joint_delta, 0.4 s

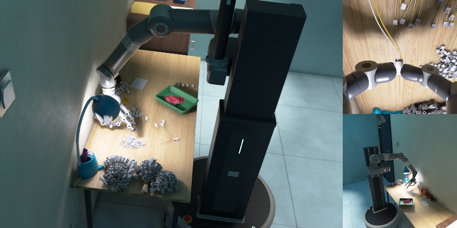R joints -93 87 -12 63 25 50 141, 44 595 50, -21 -11 -97, -4 -99 12, 4, tips 0 -17 159, 30 106 171, 0 11 160, -30 111 168. Torso joints 833. Camera -1324 274 1287, 77 2 -63, 10 -99 9

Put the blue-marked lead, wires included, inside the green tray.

R500497500503498503499496t500503498i500499500m500495497r500497502
